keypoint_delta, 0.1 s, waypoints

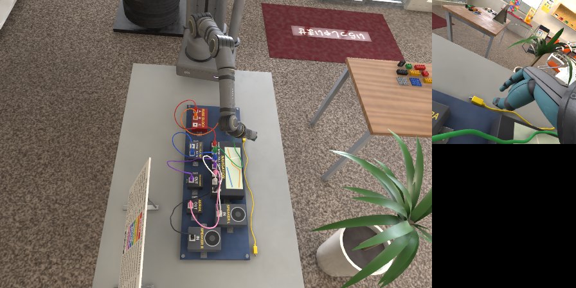R 265 1102 714, 5 95 32, 99 0 -17, 10, tips 13 23 104, 13 55 106, 5 37 62. Base. Camera 1184, 9 85 52, 99 -11 0

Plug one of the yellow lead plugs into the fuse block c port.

R501538528505499500490499505t500505500i501494500m500499499 B501500500
